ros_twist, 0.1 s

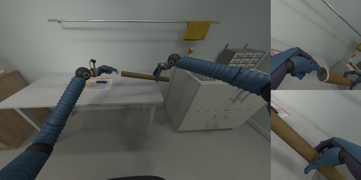R 872 -236 141, -3 25 -97, 99 14 0, 43, tips 14 13 146, 22 71 142, 6 71 143, -11 73 137. L 833 105 243, 16 -95 -26, -99 -17 0, 0, tips 17 -40 143, 15 -52 143, 6 -36 77, -9 -36 58. Camera 155 -6 539, 81 -5 -58, -6 -100 1

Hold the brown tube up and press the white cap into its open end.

right_twist: {linear: {x: -0.003, y: -0.024, z: 0.000}, angular: {x: 0.00, y: -0.02, z: 0.14}}
right_gripper: {position: 0.029}
right_thumb: {thumb_x: 0.000, thumb_y: 0.000, thumb_z: 0.000}
right_index: {index_x: 0.000, index_y: 0.000, index_z: 0.000}
right_middle: {middle_x: 0.000, middle_y: 0.000, middle_z: 0.000}
right_ring: {ring_x: 0.000, ring_y: 0.000, ring_z: 0.000}
left_twist: {linear: {x: 0.000, y: 0.000, z: 0.000}, angular: {x: 0.00, y: 0.00, z: 0.00}}
left_gripper: {position: 0.000}
left_thumb: {thumb_x: 0.000, thumb_y: 0.000, thumb_z: 0.000}
left_index: {index_x: 0.000, index_y: 0.000, index_z: 0.000}
left_middle: {middle_x: 0.000, middle_y: 0.000, middle_z: 0.000}
left_ring: {ring_x: 0.000, ring_y: 0.000, ring_z: 0.000}
